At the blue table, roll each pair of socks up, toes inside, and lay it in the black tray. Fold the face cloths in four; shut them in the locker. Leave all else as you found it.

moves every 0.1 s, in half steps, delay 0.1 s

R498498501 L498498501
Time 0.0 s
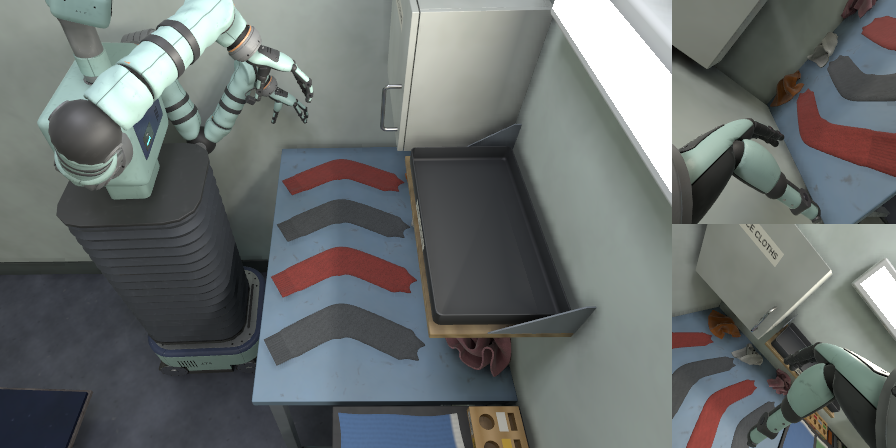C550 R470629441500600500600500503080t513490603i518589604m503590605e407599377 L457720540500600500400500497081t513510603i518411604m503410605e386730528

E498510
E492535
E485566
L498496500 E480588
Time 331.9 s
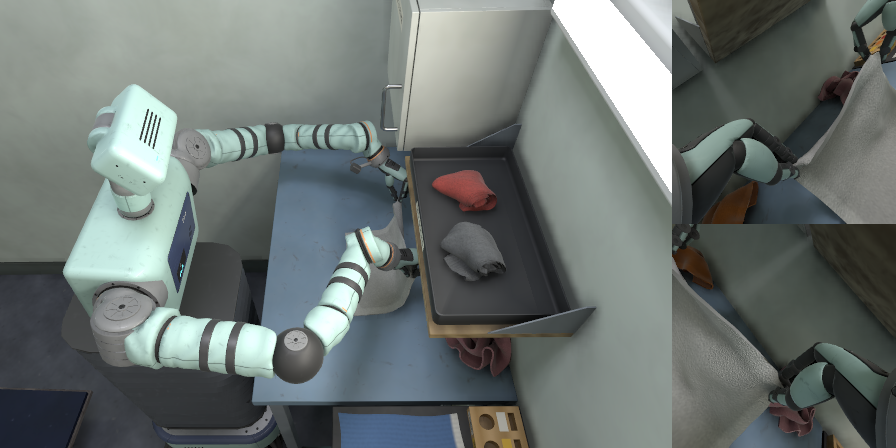C550 R540730402518598504596482520000t511530605i518543606m504542606e477679328 L538730463510596475405517527000t511470605i518457606m503458606e447713509

hold
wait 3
R490506495500500496500 L490506497501500494500
R483516492503500490500 L480516494501502488500
R481520492503500488500 L476518494501502486500
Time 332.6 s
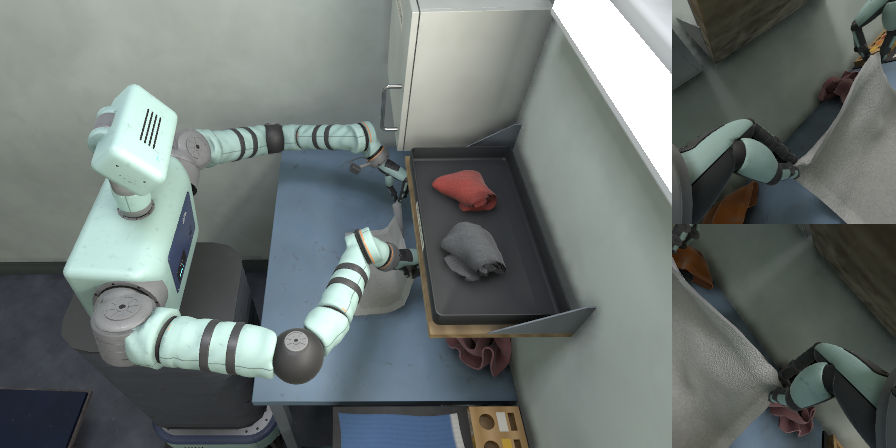C550 R539731402519598504596481520000t511530605i518543606m504542606e477680328 L537730463512596475406519527000t511470605i518457606m503458606e445714510

R480520494503500488500e497518492 L476518494501500486500
R480520494503500488500 L478520494501500488500
R480520494503500488500 L478520494501502488500
R478520494503500490500 L474518494501502488500
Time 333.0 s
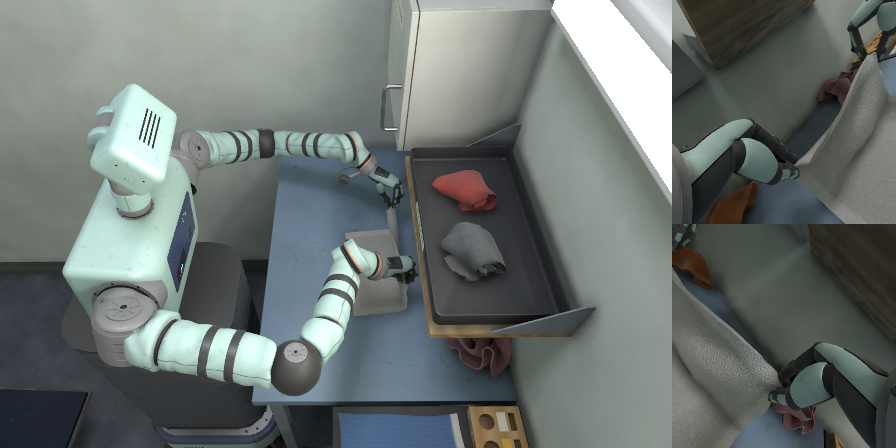C550 R536736401528596506594471520000t511530605i518543606m504542606e476684324 L533735462521595476408528528000t511470605i518457606m503458606e438719511

R474516494503500490500 L470514495501502488500
R471516493501500488500 L470514495501502488500
R470516495501500488500 L470516495501502488500
R470516495503500490500 L470516495499504488500
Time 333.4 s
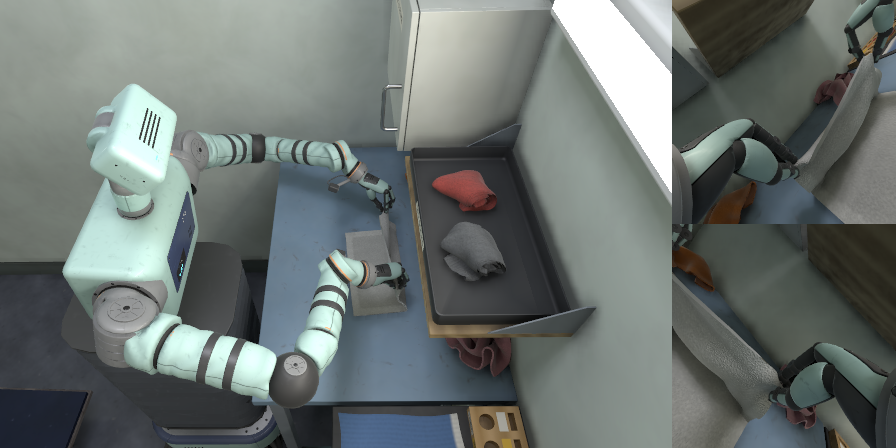C550 R531740400536593508591463519000t511530605i518543606m504542606e475690321 L527740462530593477412536530000t512470605i518457606m503458606e430725512

R471516493503500490500e493522491 L470516495499504488500
R473516493503500488500e495522493 L471516493501502488500i496526485
R472516495503502488500 L471516493501502488500
R472516495501502490500 L470514495499502488500
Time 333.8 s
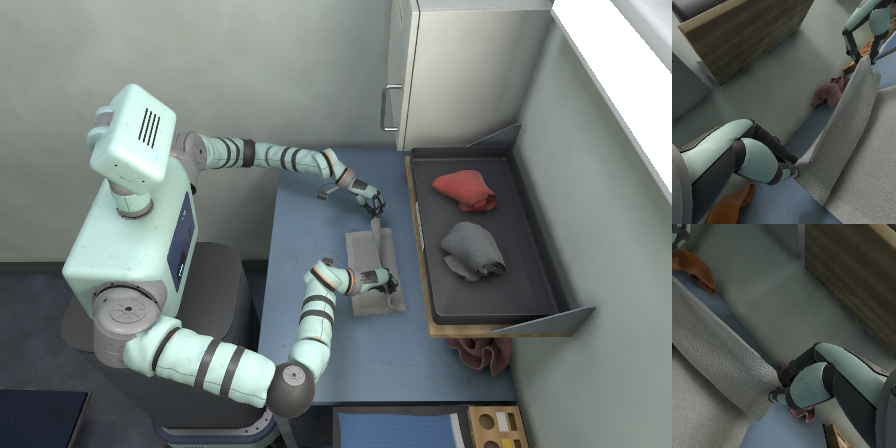C550 R525744399543590510588456519000t511530605i518543606m504542606e473695319 L521744461538589476416544532000t512469605i518457606m503458606e422730512

R473516493501500490500 L470514495499504490500m502514492
R473516493503498490500 L472516495501504492500
R476516496503498492500 L474516496501504492500
R478516496501498494500 L476516498499504492500
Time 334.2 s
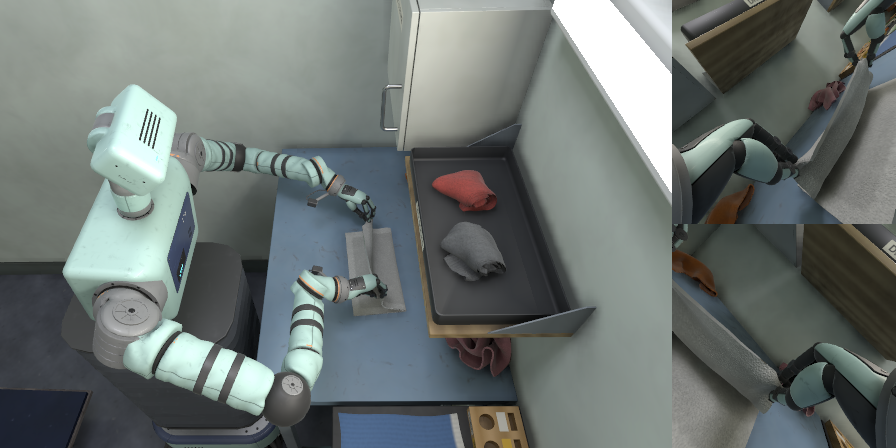C550 R520748398550586511584449518000t511530605i518544606m504542607e471702317 L515748460544586475420550534000t512469605i519457606m503457606e413733512

R478516498501498494500 L478516498499504492500
R478516498501498494500e492516499 L478514496501502494500
R478516496503498494500e492514499 L476514496501502494500
R478516496503498492500e492518497 L476514498499504492500
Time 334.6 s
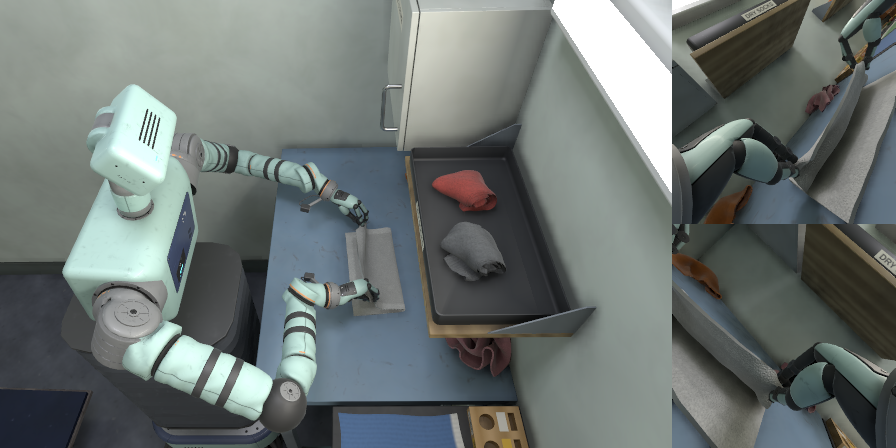C550 R515752398553584512581445519000t512530605i518544606m504542607e469706316 L511752460548584474424555535000t512469605i519457606m503457606e407735512

R478516496501500492500e490520499 L476516498499504492500
R478516496501500494500 L476516498501504494500
R480514496503498494500 L478514498501504494500
R486508497 L486508497
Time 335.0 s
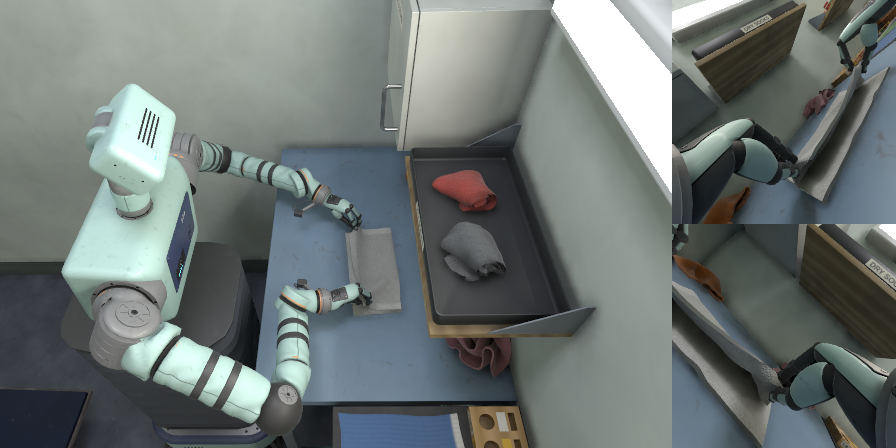C550 R511756397557581514578441519000t512531605i518544606m504542607e466710316 L506756459552581472428559537000t512469605i519456606m503457606e401734513

R494500497 L494500497
hold
hold
hold
hold
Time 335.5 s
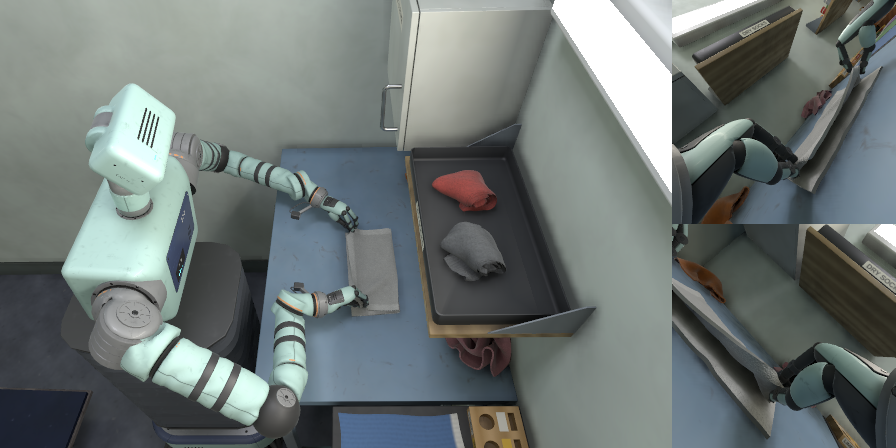C550 R509758397558580515578440519000t512531605i518544606m504542607e465712315 L504757459553580472429560538000t512469605i519456606m503457606e399734513

R494500497500500502500 L496500498502500502500
R490504497500500504500 L494506497502500504500e500506496
R488506497497500506500 L492508499504500504500e498506496
R490506497497500506500 L490506499504500504500e498502498
R494502497500500504500 L492502499502500504500
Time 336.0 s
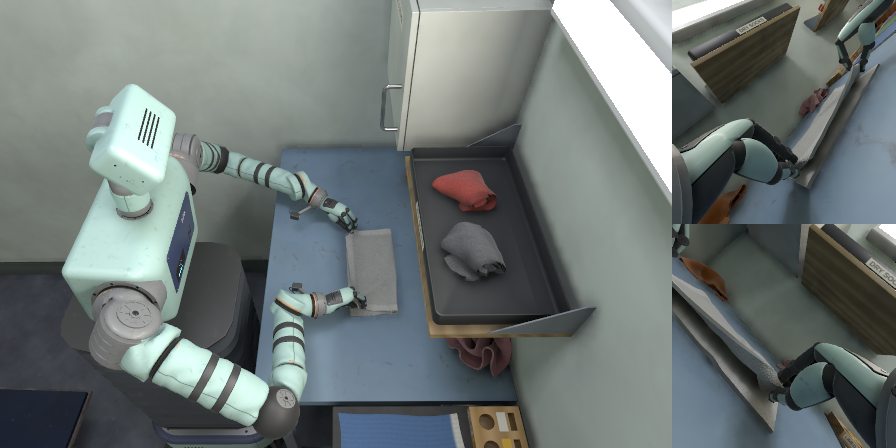C550 R508759397556582514579442520000t512531605i518544606m504542607e465713315 L503759459551582473428558539000t512469605i519456606m503457606e399735512

hold
hold
L500496498
Rt506538478m501485491 Lt506461478
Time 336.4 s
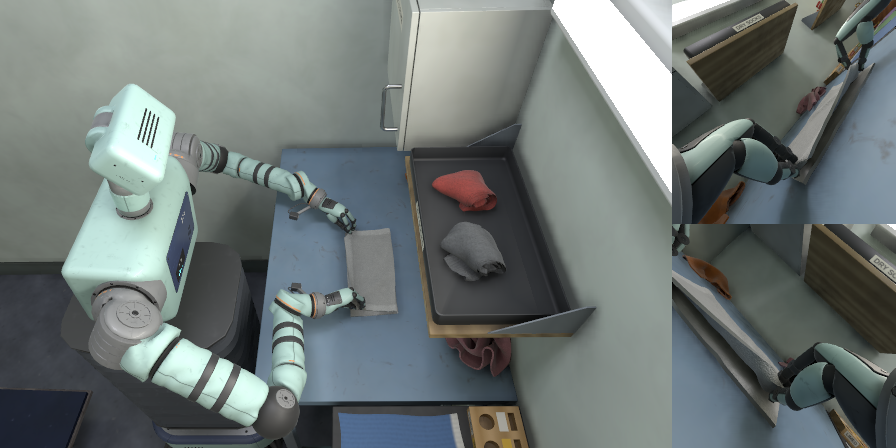C550 R507760397554583514580444520000t512531605i518544606m504542607e465713315 L503759459549583473427556539000t512469605i519456606m503457606e399735513

Rt504528486i499484491m500493494 Lt504471486i497517492m501507495
Rt502505496i500505499m500509499 Lt502494496i499496499m500492498
Rt501488500i500516500m500520501 Lt501511499i499488499m500484499
Rt502485500i501517499m501517499 Lt500515499i499482500m500485499
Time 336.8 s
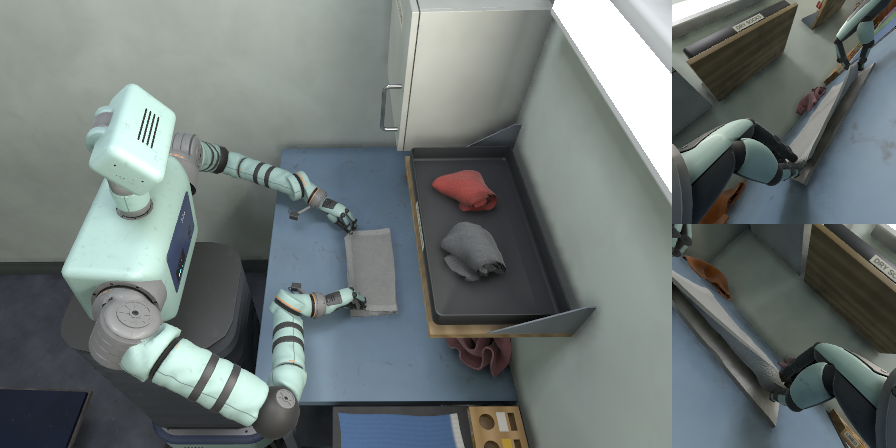C550 R507760397554583514580444520002t511531604i517547605m503547606e465712315 L503759459549583473427556539003t512469605i519454606m503453605e399735512

Rt501482501i501516500m501515499 Lt500518500i499482499m500485500
Rt500492500i500506500m501505499 Lt500509500i500490500m500493500
Rm500501500 Lt500502500i500498499m500497500
Li500501500m500501500
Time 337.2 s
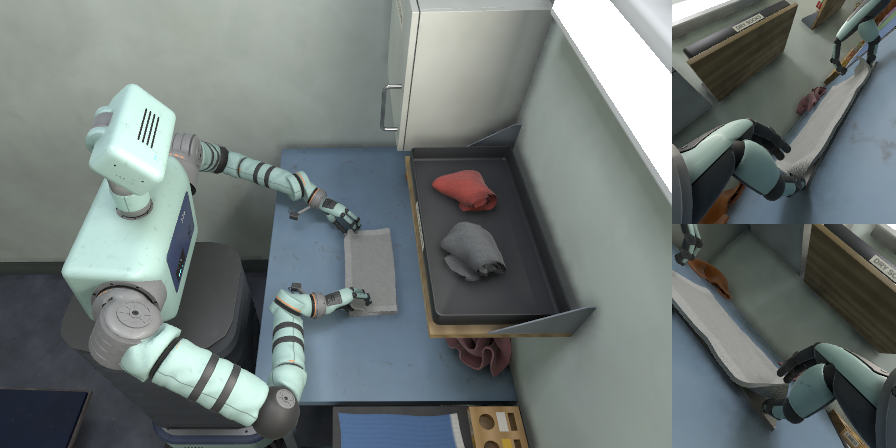C550 R507760397554583514580444520032t513517604i518562605m504563605e465712315 L503759459549583473427556539034t513484604i518437605m503438605e399735512

Ri500499500
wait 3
Rt500500501
hold
R498496498500500502500 L498496498502500502500
R496496498497500506500 L496496500504500504500
R496496498497500508500 L496494500503500506500
R496494498499500506500 L498494500503500506500
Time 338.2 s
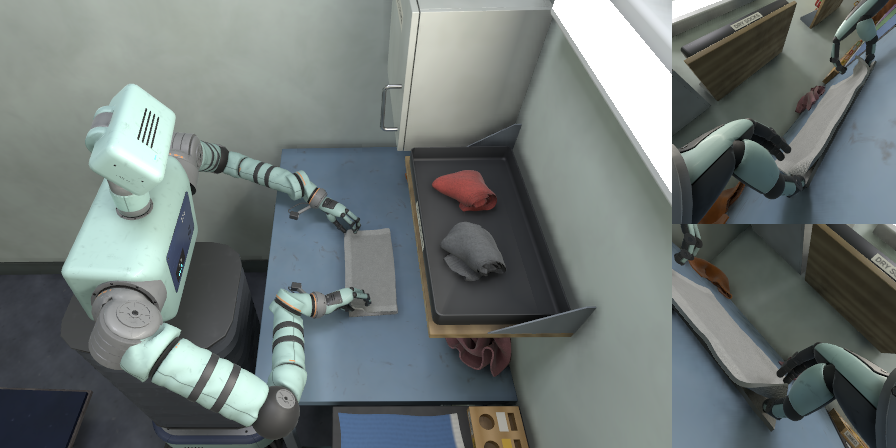C550 R507760397553584513582446520031t513518605i518562605m503562605e465712315 L503759459548584474426554540032t513483604i518438605m503439605e399735513

R496494498499500506500 L498494500503500506500
R496494500499500506500 L496494500503500506500
R498496500499500506500t500500499 L496494500504500504500
R496494498497500506500 L496494500504500504500
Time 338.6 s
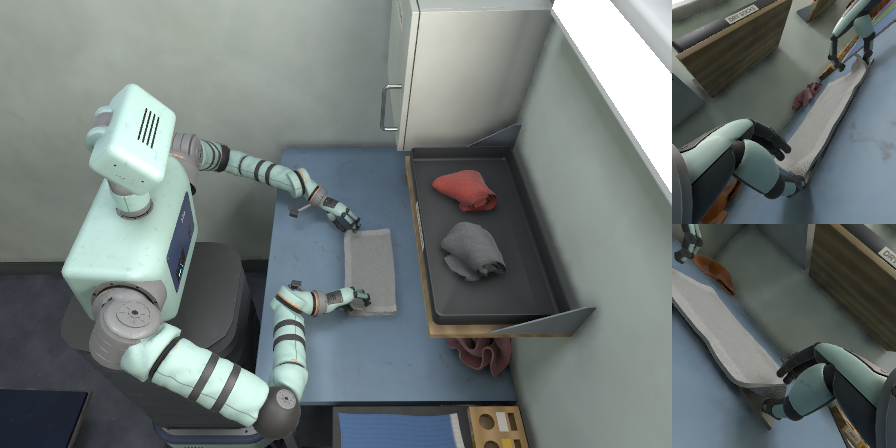C550 R507759397548587512584450520032t513517605i518562605m503562605e466711315 L502759460543587476423549541032t513483604i518438605m503439605e400734513

R489494493497498506500 L492494503503502506500
R481494488499498506500e503488488 L487494509503504506500
R477494488499498506500 L485494511504504504500
R477496488497496506500 L483494510504502504500
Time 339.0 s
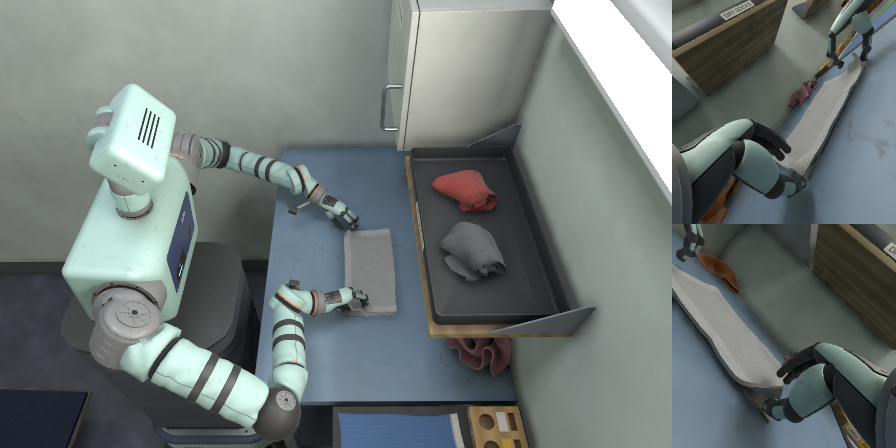C550 R504759395544589512586454522031t513517604i518562605m503562605e466709313 L501759461539589478422545543032t513483604i518438605m503439605e401731516

R479496488497496506500 L483494510501502506500
R479492486497496508500 L485492509503504506500
R485478485497490512500 L489478507507508509500
R494464483495482514500 L491462505509512513500
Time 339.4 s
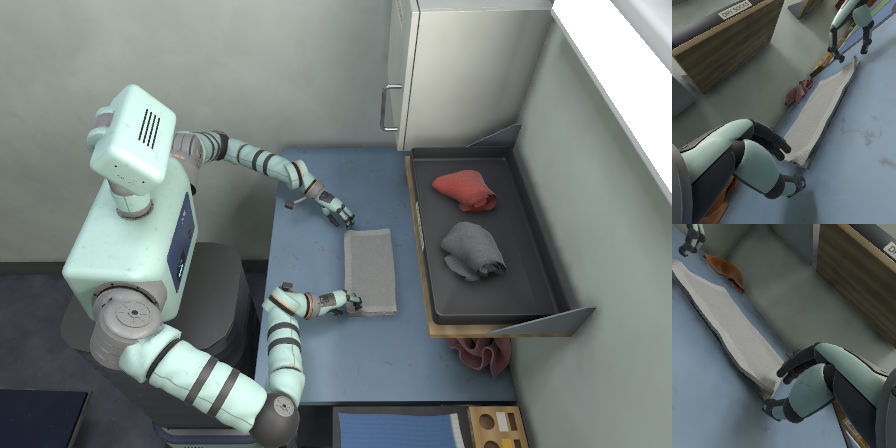C550 R500758393539591511588459525031t513517604i518562605m503562605e466707310 L497758464535591479421541546032t513483604i518438605m503439605e400726520

R496456482493480515500e509420471 L494456503511516515500
R496456480492480517500 L496456502511516515500
R494456479492478517500 L494456501511514515500
R496458482494480518500 L494458501509514515500
